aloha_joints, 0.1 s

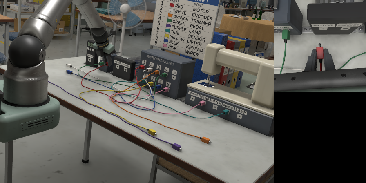R joints -31 52 -10 77 -5 24 26, 719 268 887, 49 4 -87, 9 -100 0, 15. Torso joints 515. Base. Camera -615 -978 1364, 75 58 -32, 64 -76 14
[-0.536, 0.899, -0.182, 1.348, -0.091, 0.418, 0.447, 0.13, 0.515, 0.000, 0.000, 0.000]

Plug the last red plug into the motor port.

[-0.553, 0.978, -0.235, 1.256, -0.077, 0.448, 0.521, 0.00, 0.515, 0.000, 0.000, 0.000]
